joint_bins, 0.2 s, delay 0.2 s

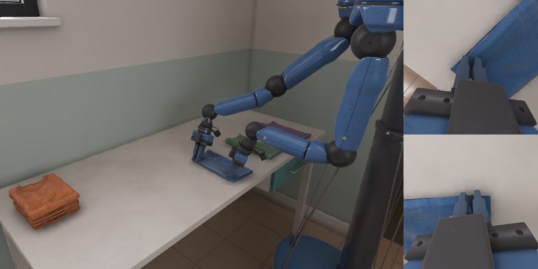R joints -17 43 30 19 -60 -56, 659 27 828, 16 34 -93, 91 -42 0, 13. L joints -19 -3 100 -9 -76 26, 481 117 828, 38 4 -93, 11 -99 0, 10. Torso joints 737. Base. Camera 301 1201 1484, 25 -88 -40, -96 -28 2

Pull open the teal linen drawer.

129 132 121 129 131 126 56 129 127 129 128 128 127 59 128 128 128 128
